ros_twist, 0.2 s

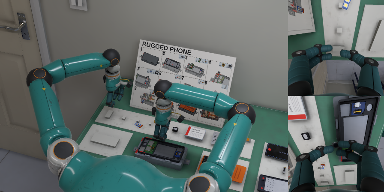R 462 9 57, -1 -1 -100, -100 5 1, 7, tips 0 -14 130, 12 13 131, -12 7 130. L 568 260 76, 2 0 -100, -100 4 -2, 17, tips 0 18 129, 12 -16 131, -12 -16 130. Base. Camera -754 -376 1331, 72 27 -64, 34 -94 -2

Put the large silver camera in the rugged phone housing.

right_twist: {linear: {x: -0.055, y: 0.167, z: 0.017}, angular: {x: 0.02, y: -0.02, z: 0.11}}
right_gripper: {position: 0.000}
right_thumb: {thumb_x: 0.000, thumb_y: 0.000, thumb_z: 0.000}
right_index: {index_x: 0.000, index_y: 0.000, index_z: 0.000}
right_middle: {middle_x: 0.000, middle_y: 0.000, middle_z: 0.000}
left_twist: {linear: {x: 0.000, y: 0.000, z: 0.000}, angular: {x: 0.00, y: 0.00, z: 0.00}}
left_gripper: {position: 0.017}
left_thumb: {thumb_x: 0.000, thumb_y: 0.000, thumb_z: 0.000}
left_index: {index_x: 0.000, index_y: 0.000, index_z: 0.000}
left_middle: {middle_x: 0.000, middle_y: 0.000, middle_z: 0.000}
cmd_vel: {linear: {x: 0.000, y: 0.000}, angular: {z: 0.00}}
